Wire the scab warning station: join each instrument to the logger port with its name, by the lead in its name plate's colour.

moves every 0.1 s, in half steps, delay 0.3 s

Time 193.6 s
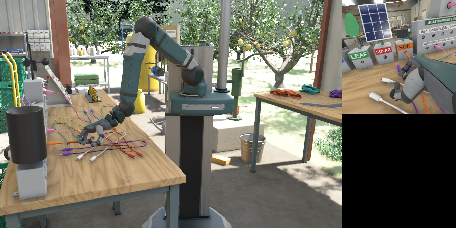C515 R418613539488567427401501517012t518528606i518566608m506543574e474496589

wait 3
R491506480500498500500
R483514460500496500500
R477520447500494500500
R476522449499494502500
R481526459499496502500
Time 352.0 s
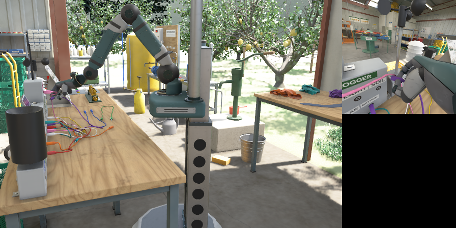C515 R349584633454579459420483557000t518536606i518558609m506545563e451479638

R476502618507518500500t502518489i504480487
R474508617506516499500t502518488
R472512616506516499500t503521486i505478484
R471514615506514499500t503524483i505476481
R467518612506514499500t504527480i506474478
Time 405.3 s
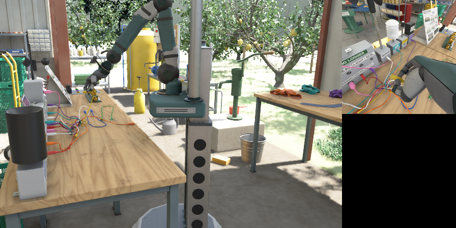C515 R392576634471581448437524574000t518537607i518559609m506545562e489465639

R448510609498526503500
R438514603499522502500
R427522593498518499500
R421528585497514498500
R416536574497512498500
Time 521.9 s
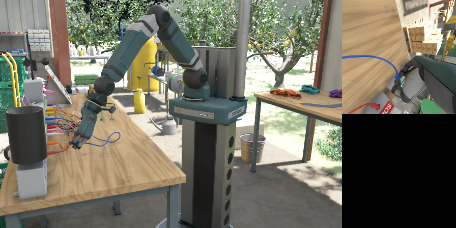C515 R415598502432571515520539410002t519535607i518558608m507545563e488487563

R508538414503486499500
R498538434502490501500
R493526462
hold
Rt502527478i507473477
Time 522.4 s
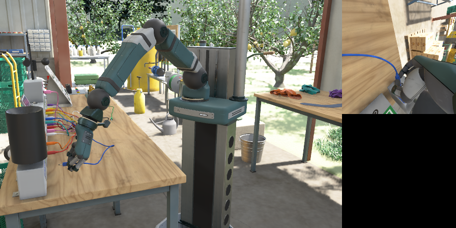C515 R418607476430571508534542416002t519535607i518558608m507545563e486501549

R503498499t501524482i506476481m500500499
Rt500521485i505478484m500501497
R498502499t499517488i504482487
R486512496500502500500t499514491i503484490m500500499
R477520492m500499501
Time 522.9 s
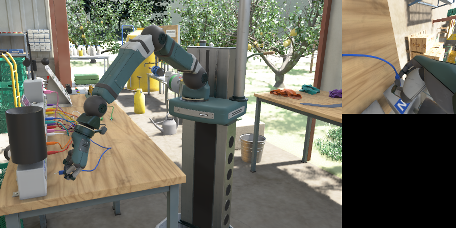C515 R417610471430571506536543417002t519535607i518558608m507545563e485506546

R481518492
R492506497
hold
Rt504513494i502484489m500500501
hold
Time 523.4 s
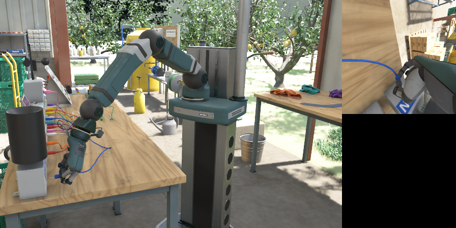C515 R414614470430571507535543417001t515536605i520558609m507545561e483510545

hold
hold
hold
hold
R498500499502504494500
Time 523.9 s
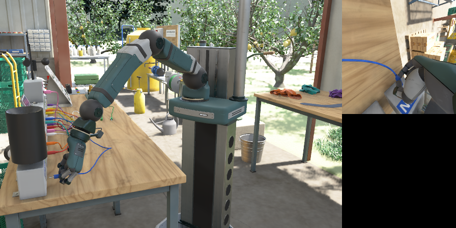C515 R414613470430571507535543417002t515535606i518558609m507545562e483510545

R497498498504508491500
R495500497505510489500
R497500498505510489500
R497500498505510489500
R497498498507508490500
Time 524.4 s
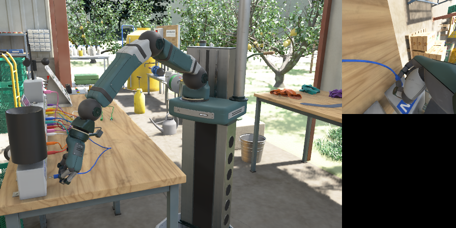C515 R414613470432573510534543416002t515535606i518558609m507545562e482511544

R494500498504506493500
R492500497
R492500497
R492500497
R492500497
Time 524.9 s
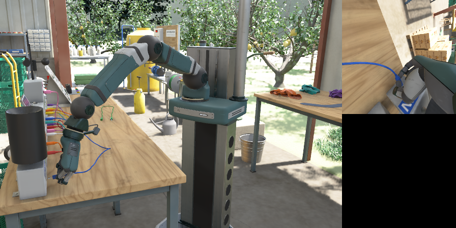C515 R413614470440578518531544416002t515535606i518558609m507545562e481515543

R492500497
hold
hold
R498500499t504516491i504483487
Rt504514493i504485489
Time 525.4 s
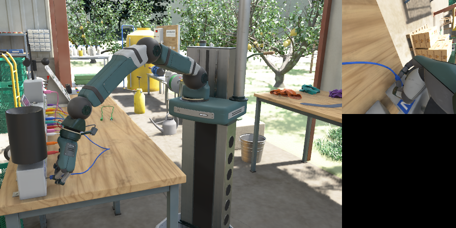C515 R411613469440578518531544416002t515535606i518558609m507545562e480517543

Rt504516492i504484488
Rt503515492i503485489
Rt503515492
hold
hold
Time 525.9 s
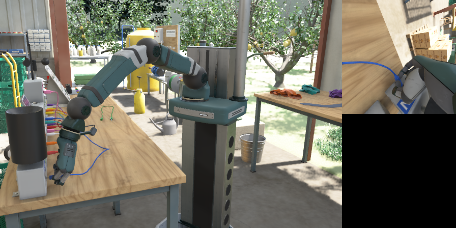C515 R411614469440578518531544416002t517534607i518557608m507545562e480517542

hold
R497498498
R493498496
R491498496500502500500
R491498496t503518490i502483488
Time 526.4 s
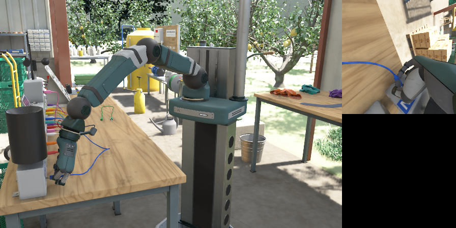C515 R411614469440578518531544416002t517534607i520557608m507545562e480517543

R489498495t503521487i503481486
R488500497t504524484i504479483
R488498497t504527481i505477481
R485500497t503529478i506475479
R486500496t503531476
